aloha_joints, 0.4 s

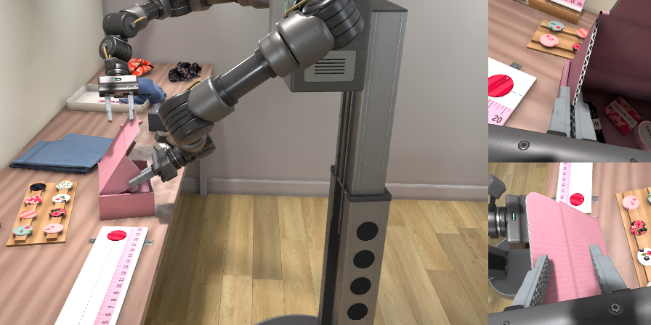R joints 79 38 -96 87 -49 21 46, 551 -147 253, -7 64 -77, 99 11 0, 48. L joints 56 -3 -121 82 -3 -91 127, 515 -26 108, 87 9 -49, 10 -99 0, 2. Torso joints 915. Base. Camera 395 1449 809, -11 -91 -40, -99 11 2
[0.973, -0.053, -2.113, 1.426, -0.048, -1.596, 2.212, 0.02, 1.378, 0.664, -1.670, 1.519, -0.859, 0.372, 0.797, 0.44, 0.915, 0.000, 0.000, 0.000]

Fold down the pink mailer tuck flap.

[0.974, -0.054, -2.116, 1.423, -0.045, -1.594, 2.217, 0.00, 1.295, 0.680, -1.679, 1.536, -0.809, 0.322, 0.760, 0.44, 0.915, 0.000, 0.000, 0.000]
